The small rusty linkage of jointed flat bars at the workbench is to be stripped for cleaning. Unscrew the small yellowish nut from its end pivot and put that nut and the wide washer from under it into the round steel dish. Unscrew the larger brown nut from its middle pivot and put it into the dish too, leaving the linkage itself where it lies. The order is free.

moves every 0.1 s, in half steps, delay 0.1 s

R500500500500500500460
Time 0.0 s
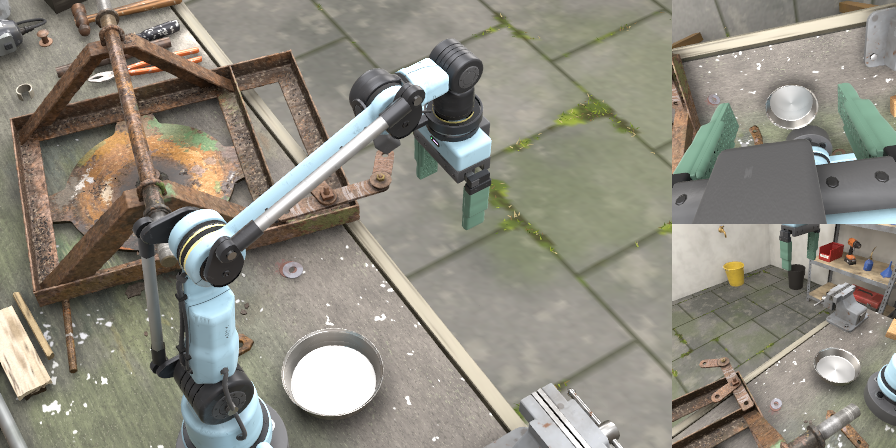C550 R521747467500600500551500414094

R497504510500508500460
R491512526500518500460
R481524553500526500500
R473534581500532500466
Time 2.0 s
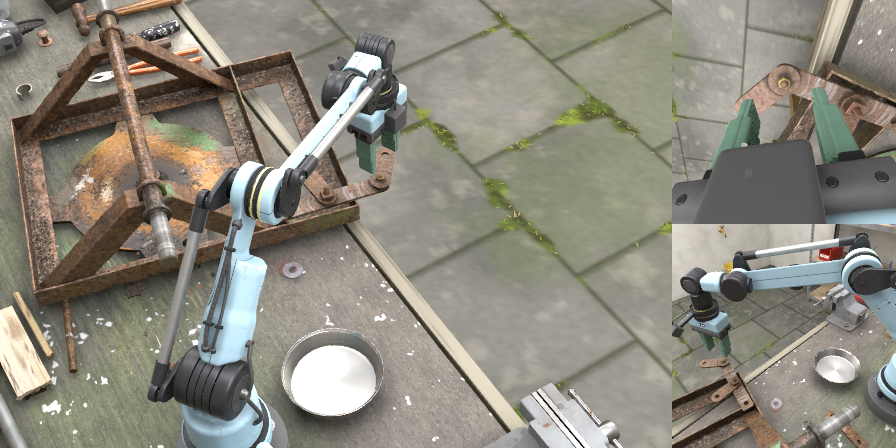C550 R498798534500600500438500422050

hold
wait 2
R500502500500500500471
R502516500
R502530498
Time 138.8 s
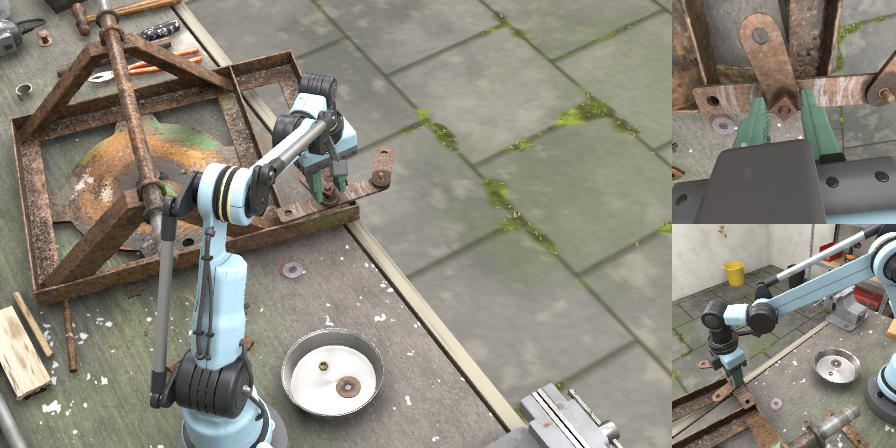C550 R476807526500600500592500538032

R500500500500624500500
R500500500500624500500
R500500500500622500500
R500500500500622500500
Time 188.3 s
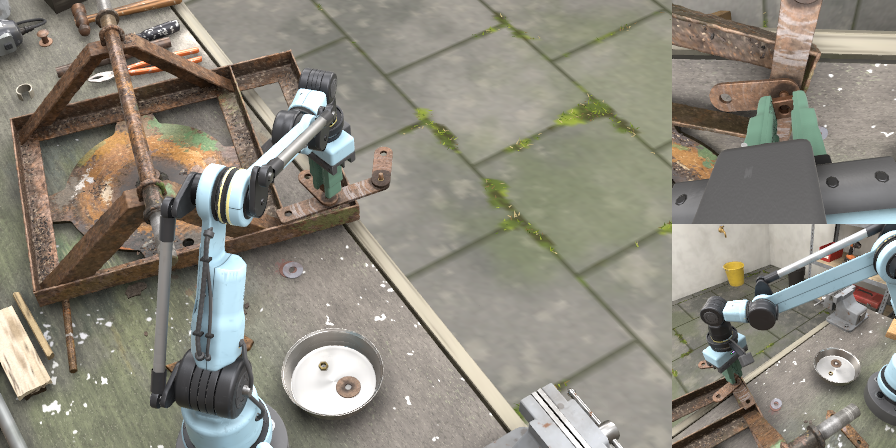C550 R476805525500600500576500435018

R500502502500376500500
R500502502500376500500
R500502502500378500500
R500502502500376500500
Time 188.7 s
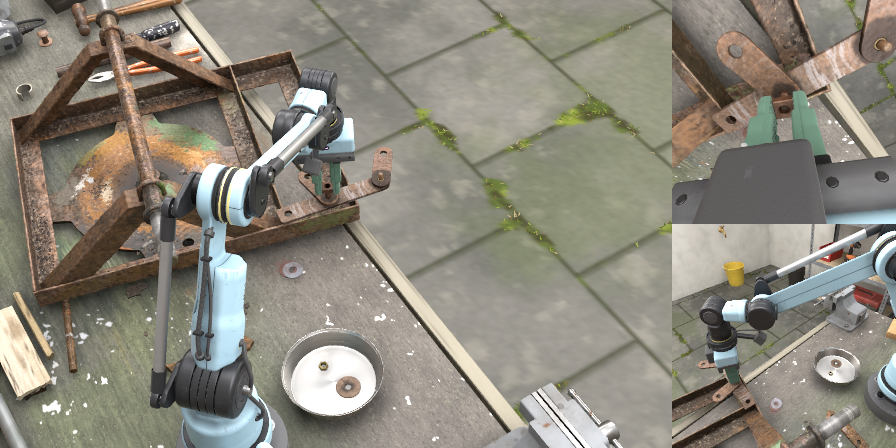C550 R476805525500600499599500515018

R500502502502376500500
R500502502502376500500
R500502502500376500500
R500502502500376500500
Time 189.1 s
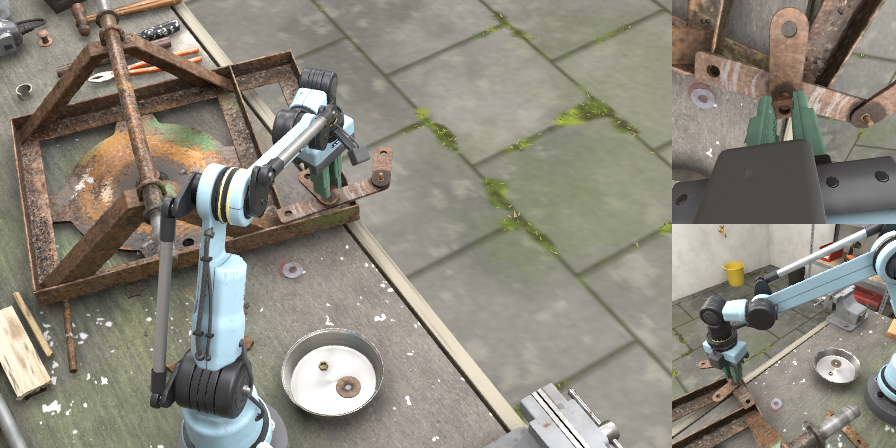C550 R476805525500600500554500584018

R500502502500376500500
R498502500502376500500
R498502500502376500500
R498502500500378500500
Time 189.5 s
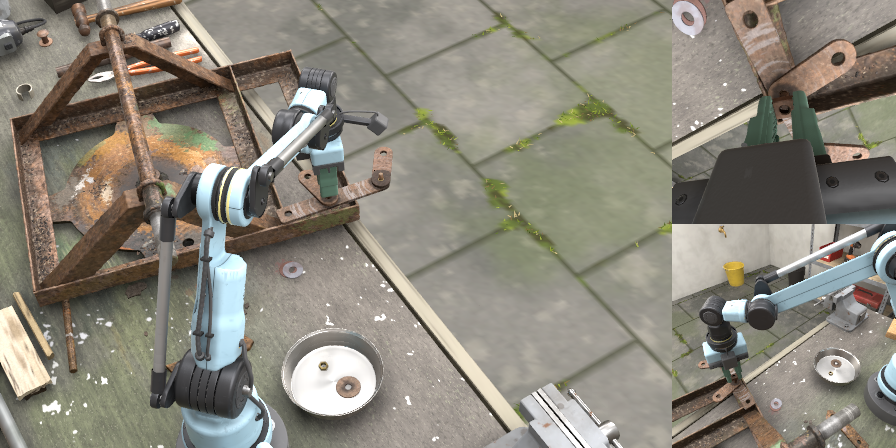C550 R476805525500600500471500596018

R500502500500378500500
R500502500500402500500
R500502500500448500500
hold
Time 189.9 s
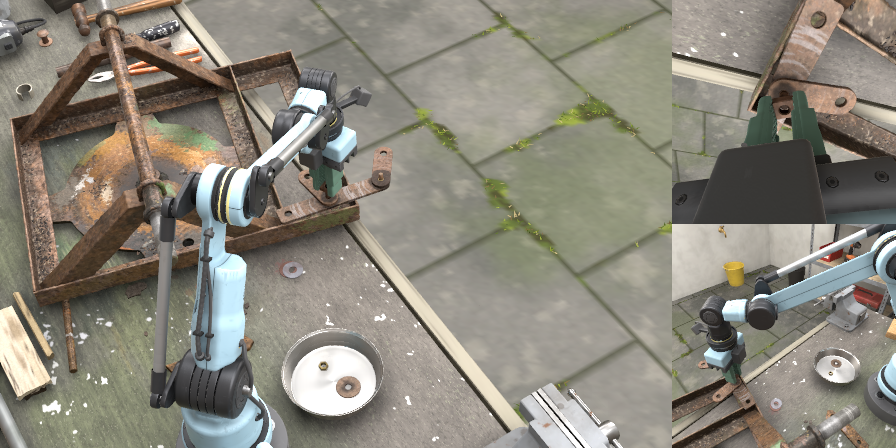C550 R476805526500600500414500552018

hold
hold
R500502500500500500514
hold
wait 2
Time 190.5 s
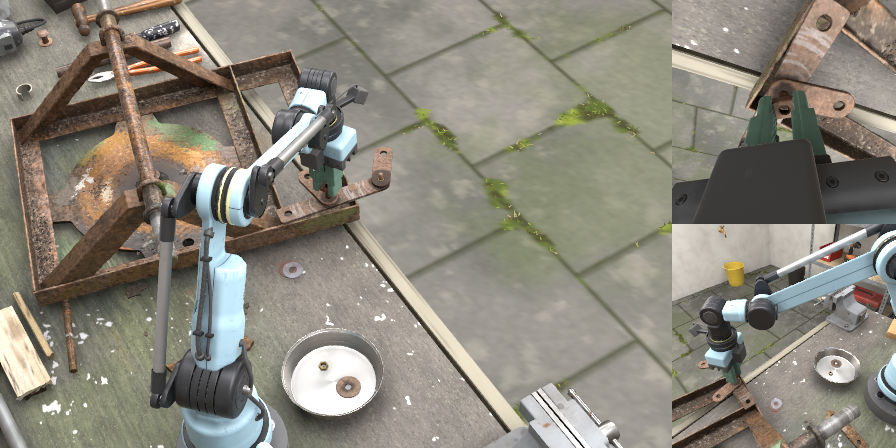C550 R476805526500600500413500549020

hold
hold
R500500500500526500500
R500500500500572500500
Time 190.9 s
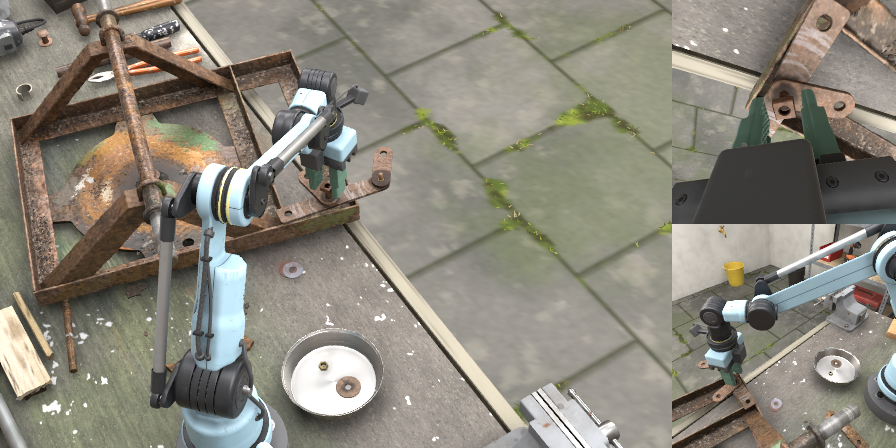C550 R476805526500600500413500550032

R500500500500608500500
R500500500500620500500
R500498500500624500500
R500498500500624500500
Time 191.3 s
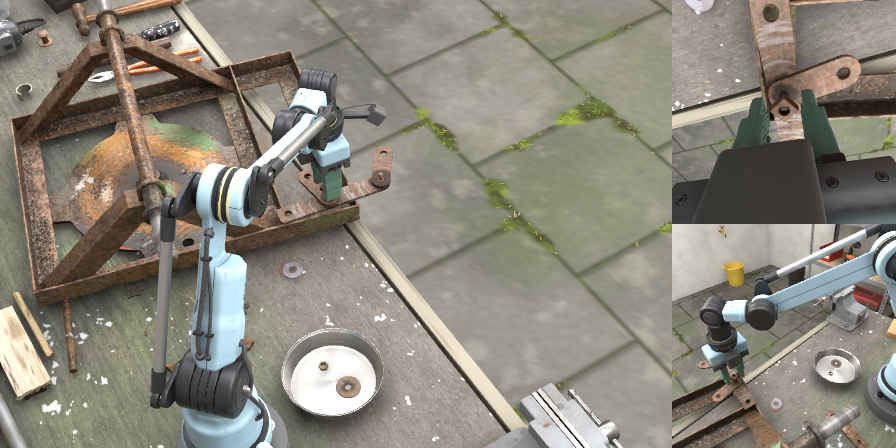C550 R476805526500600500468500595032

R500500500500624500500
R500500500500624500500
R500500500500624500500
R500500500500622500500
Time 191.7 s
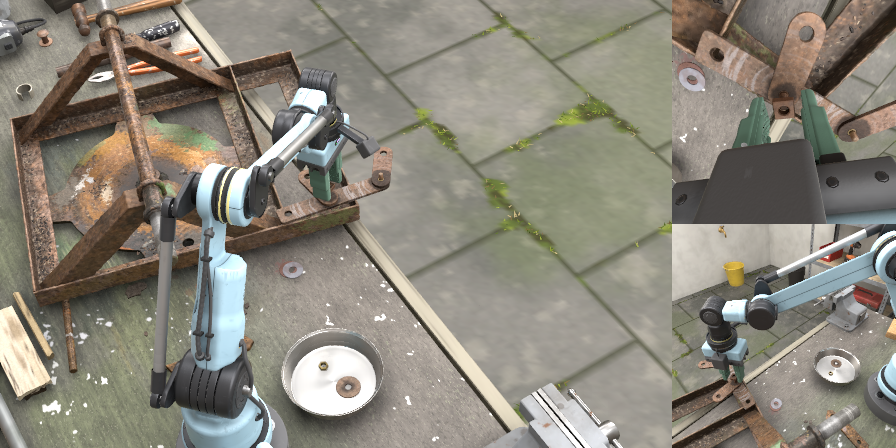C550 R476805526500600500551500586032

R500500500500624500500
R500500500500624500500
R500500500500622500500
R500500500500622500500
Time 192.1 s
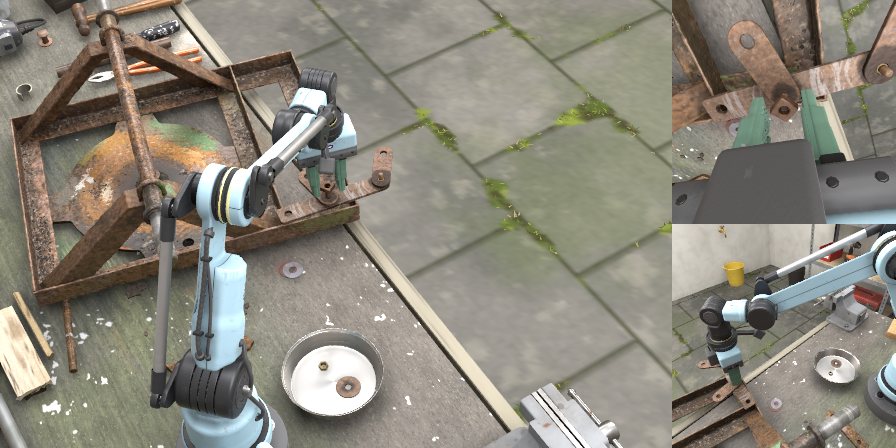C550 R476805526500600500598500518032

R500500500500622500500
R500500500500624500500
R500500500500624500500
R500500500500624500500
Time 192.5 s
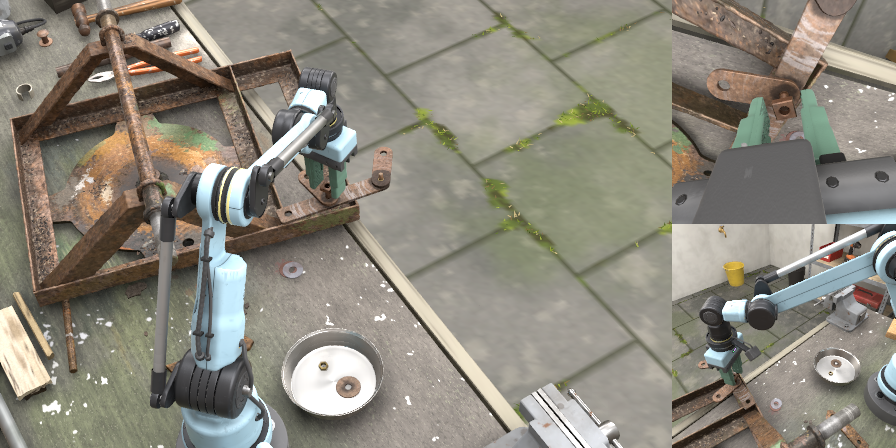C550 R476805526500600500578500438032

R500500500500624500500
R500500500500624500500
R500500500500624500500
R500498500500622500500
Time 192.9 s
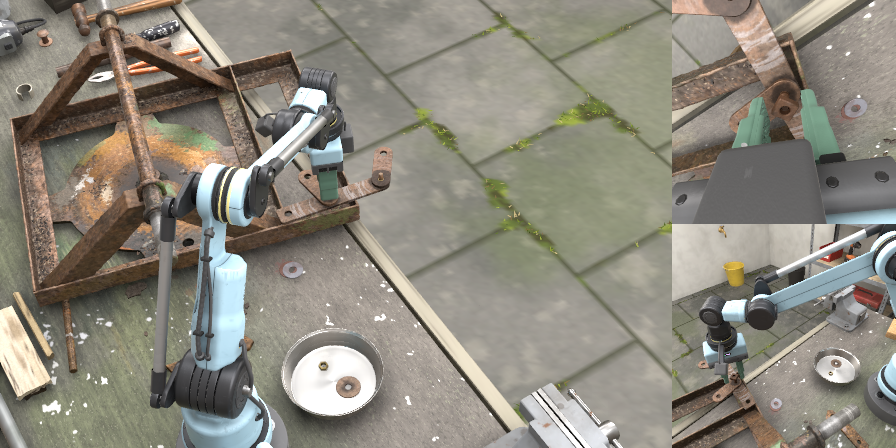C550 R476805526500600500504500400032

R500498500500598500500
R500500500500552500500
hold
hold
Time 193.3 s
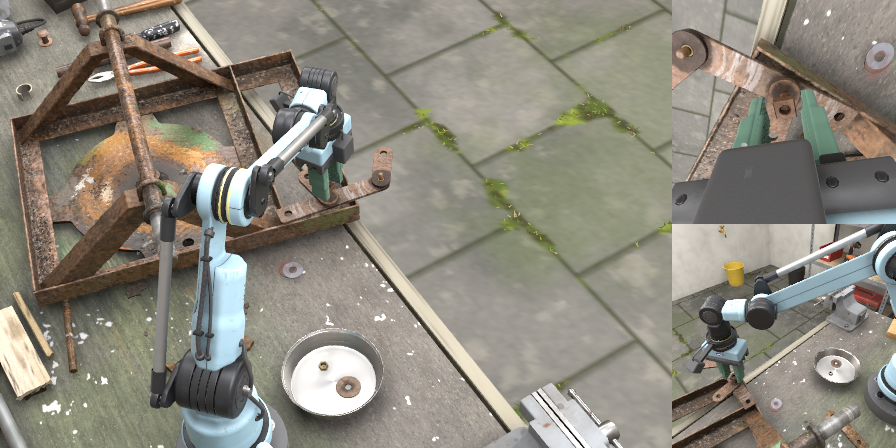C550 R476805526500600500451499413032

hold
R500500500500500500468
hold
hold
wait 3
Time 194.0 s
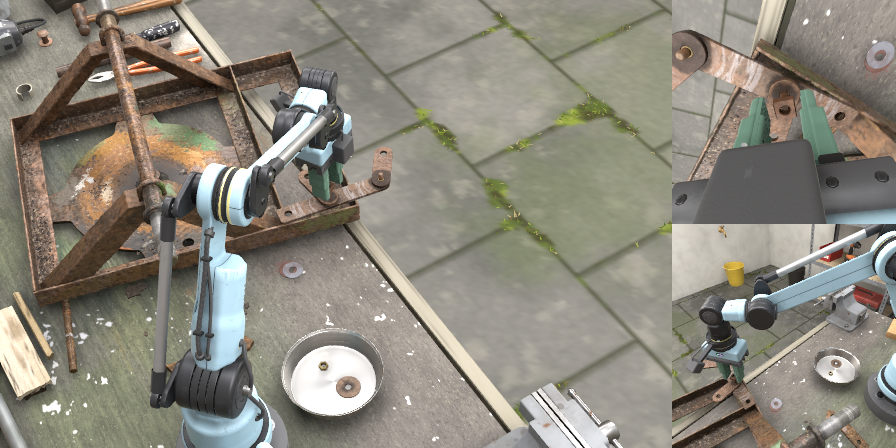C550 R476805526500600500450500413023

hold
hold
R500500500500474500500
R500502500500428500500
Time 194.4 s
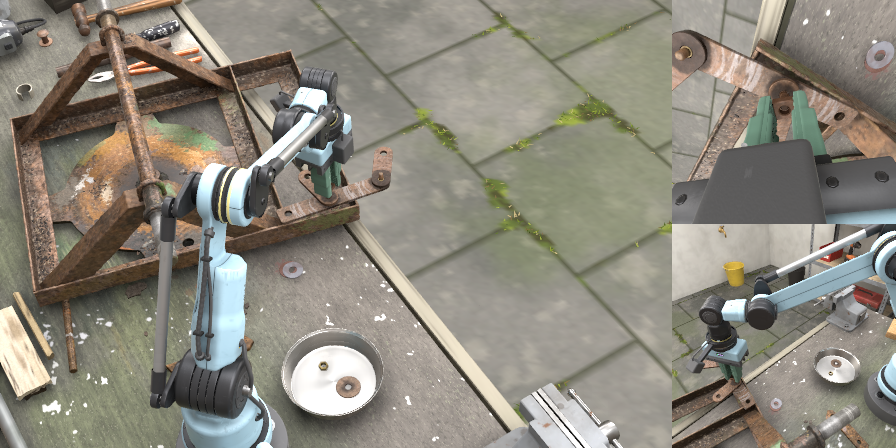C550 R476805525500600500452499413018

R500502500500392500500
R500502500500380500500
R500502500500378500500
R500502500500376500500
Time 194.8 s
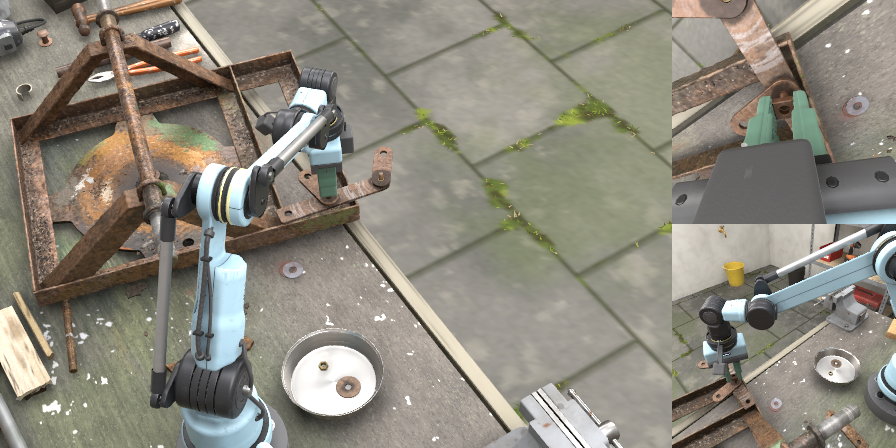C550 R476805526500600500521500402018

R500502500500376500500
R500502500500376500500
R500502500500376500500
R500502500500376500500
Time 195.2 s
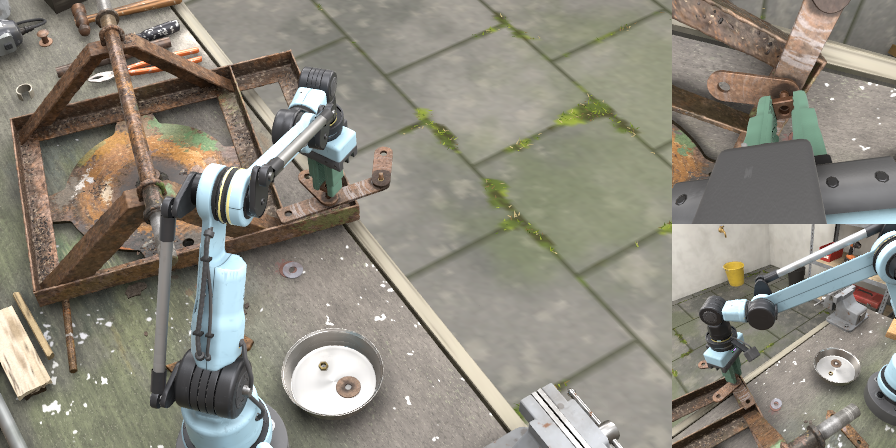C550 R476805526500600500588500453018

R500502500500378500500
R500502500500376500500
R500502500500376500500
R500502500500376500500
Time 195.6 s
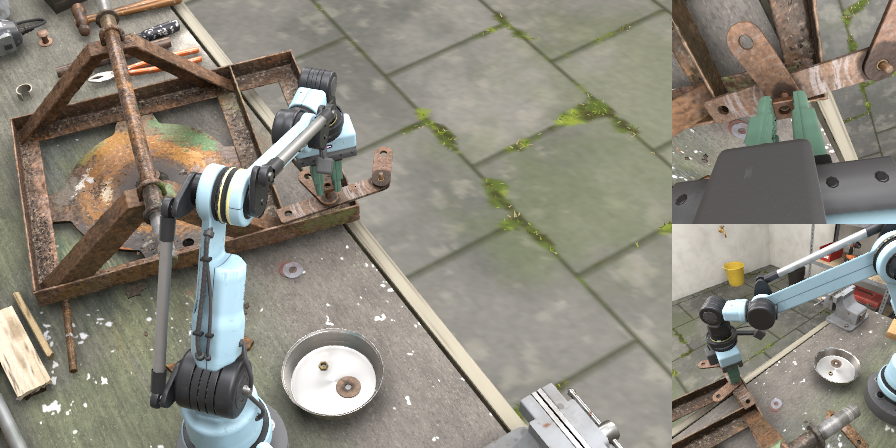C550 R476805526500600500594500535018

R500502500500376500500
R500502500500378500500
R500502500500376500500
R500502500500376500500
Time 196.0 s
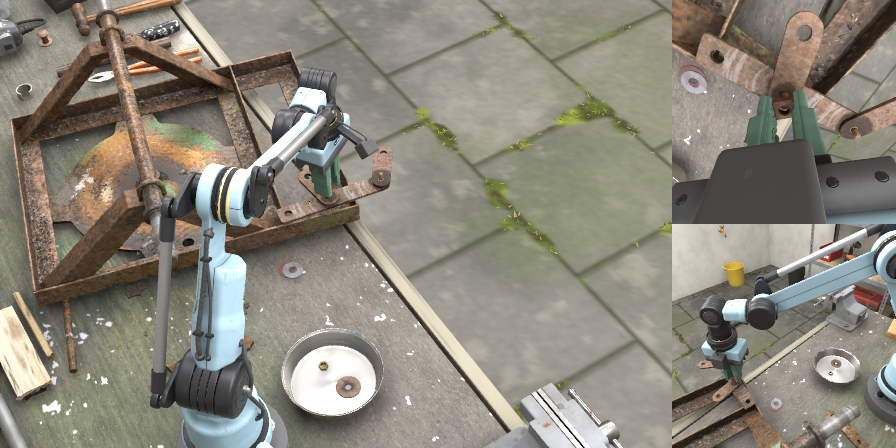C550 R476805526500600500535500594018

R500502500500376500500
R500502500500378500500
R500502500500378500500
R500502500500376500500
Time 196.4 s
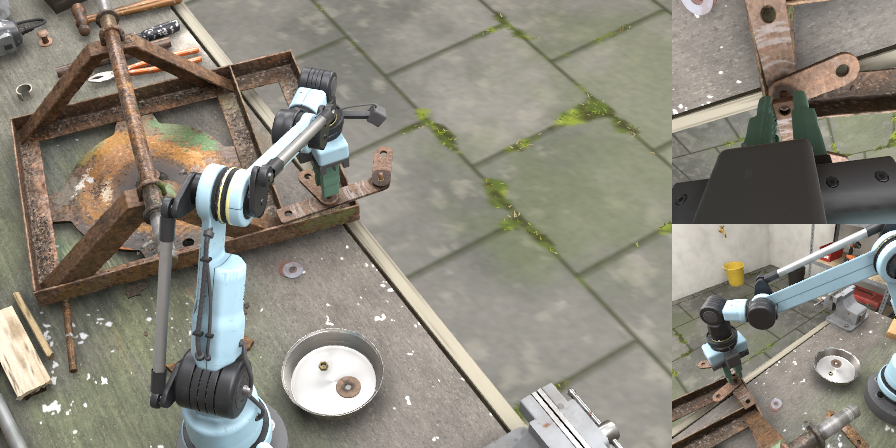C550 R476805525500600500452500588018

R500502500500402500500
R500502500500446500500
hold
hold
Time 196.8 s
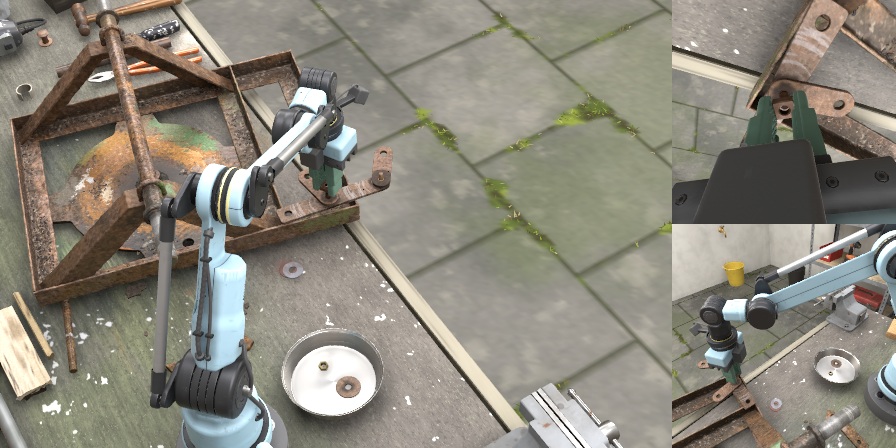C550 R476805525500600500413500549018

hold
R500502500500500500514
hold
hold
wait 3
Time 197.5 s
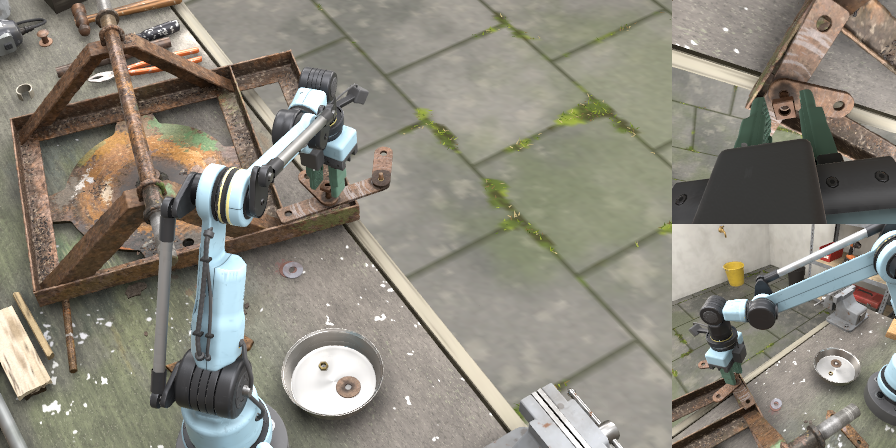C550 R476805526500600500413500549032

R500500500500528500500
R500500500500572500500
R500500500500608500500
R500498500500620500500
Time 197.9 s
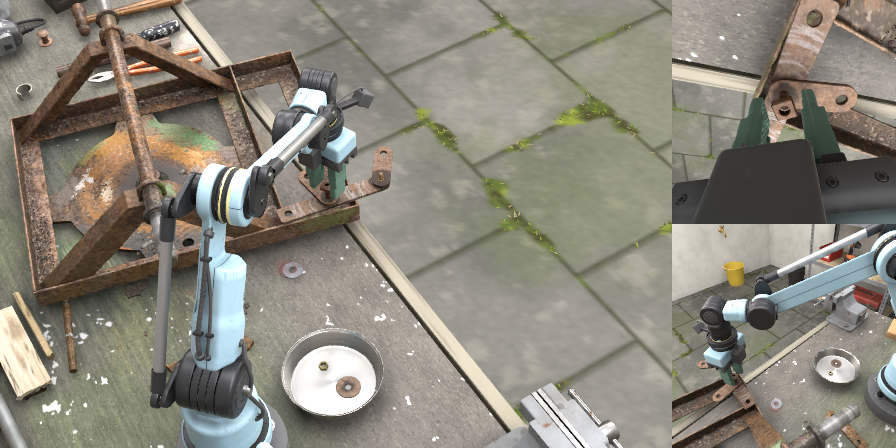C550 R476805526500600500425500566032

R500498500500622500500
R500500500500624500500
R500500500500624500500
R500500500500624500500
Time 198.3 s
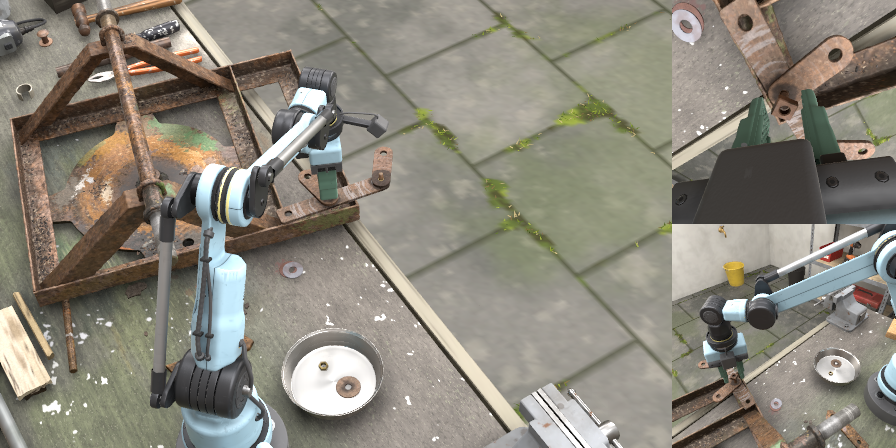C550 R476805526500600500499500600032

R500500500500622500500
R500500500500624500500
R500500500500624500500
R500500500500624500500
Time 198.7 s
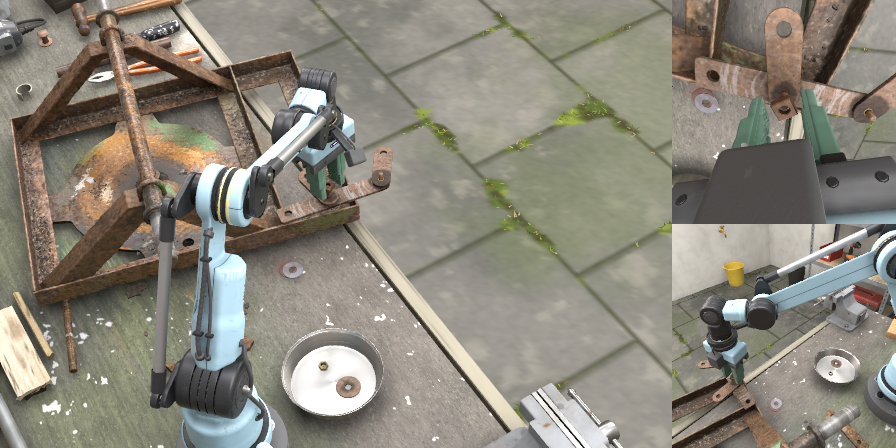C550 R476805526500600500575500566032

R500500500500622500500
R500500500500622500500
R500500500500622500500
R500500500500624500500
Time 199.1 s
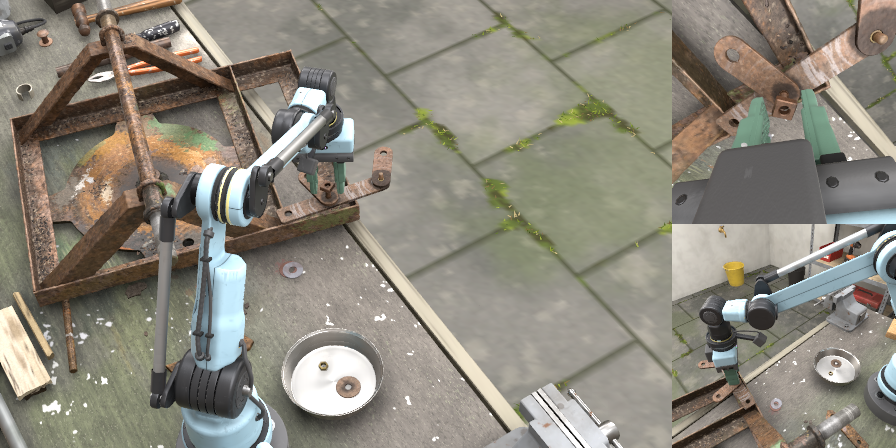C550 R476805526500600500599500486032

R500500500500622500500
R500500500502622500500
R500500500502622500500
R500500500500624500500
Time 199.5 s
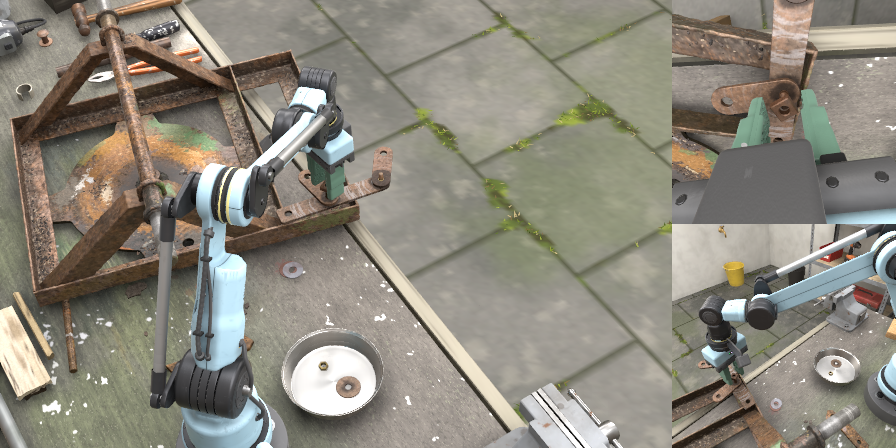C550 R476805526500600500554500416032

R500498500500624500500
R500498500500622500500
R498500500500596500500
R500500500500552500500
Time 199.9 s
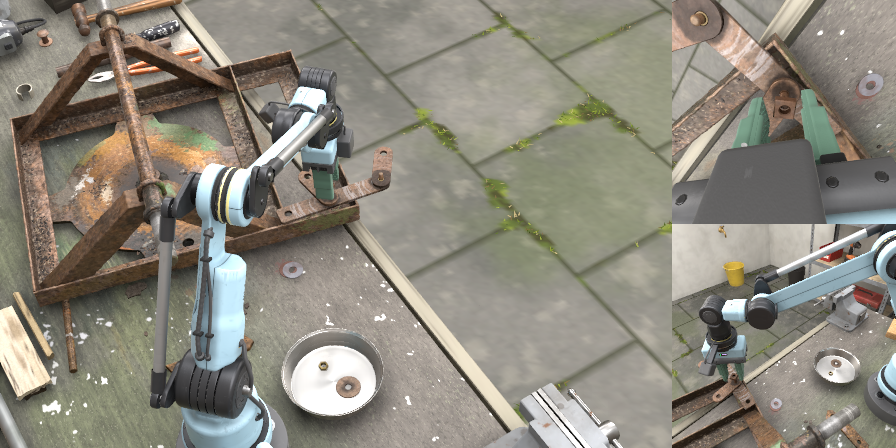C550 R476804526500600500472500404032

R500500500
hold
hold
R500500500500500500468
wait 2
